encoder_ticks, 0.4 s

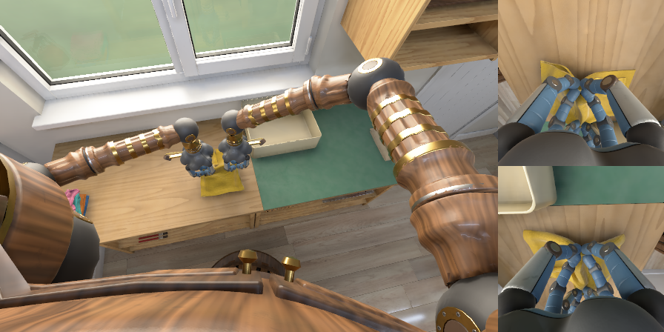R joints -1 81 -124 84 83 -54 -64, 560 141 910, -1 1 -100, -90 44 1, 11, tips 0 -12 178, 12 1 178, 0 18 177, -12 -1 175. L joints 72 58 -116 113 50 -81 -64, 510 277 908, 1 -2 -100, 42 91 -2, 6, tips 0 11 177, 13 -2 178, 2 -15 175, -12 2 173. Torso joints 552. Base. Camera 101 13 1777, 46 7 -88, 15 -99 0
2040,2965,635,3007,2990,1429,1318,11,0,-12,178,12,1,178,0,18,177,-12,-1,175,2873,2703,723,3338,2617,1126,1325,6,0,11,177,13,-2,178,2,-15,175,-12,2,173,552,0,0,2048

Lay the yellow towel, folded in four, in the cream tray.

2049,2969,636,3016,2991,1437,1316,0,0,13,161,-22,0,151,0,-16,153,16,0,155,2880,2705,726,3344,2623,1132,1320,0,0,-10,162,-22,0,152,0,14,155,10,0,157,552,0,0,2048
